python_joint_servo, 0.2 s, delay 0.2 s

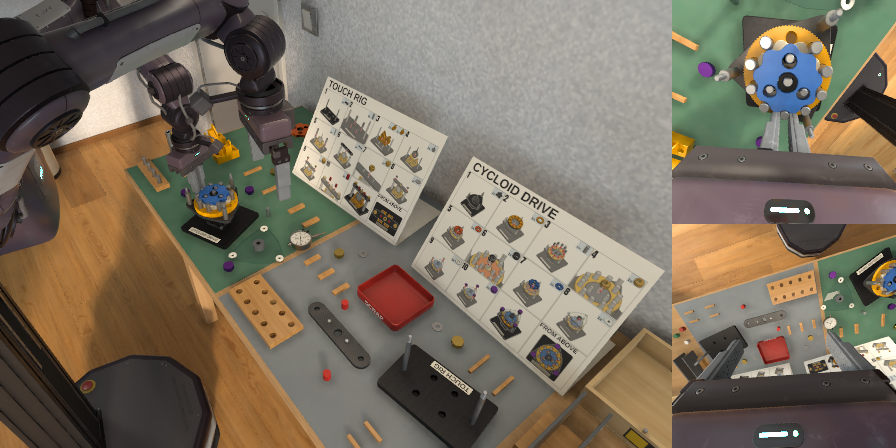R joints -31 146 46 95 -83 45 135, 485 -242 399, 0 0 -100, 0 100 0, 110. L joints 107 38 -124 115 -63 2 -72, 413 159 111, 0 0 -100, -83 -56 0, 11. Torso joints 783. Base. Camera 300 -854 869, 33 65 -68, 89 -45 0
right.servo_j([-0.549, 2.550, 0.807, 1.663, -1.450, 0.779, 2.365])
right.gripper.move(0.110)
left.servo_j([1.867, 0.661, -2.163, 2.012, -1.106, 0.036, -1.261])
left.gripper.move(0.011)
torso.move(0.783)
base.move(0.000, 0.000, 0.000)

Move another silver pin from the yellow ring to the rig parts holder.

right.servo_j([-0.548, 2.550, 0.807, 1.665, -1.450, 0.779, 2.365])
left.servo_j([1.905, 0.677, -2.141, 2.034, -1.140, 0.070, -1.252])
left.gripper.move(0.000)
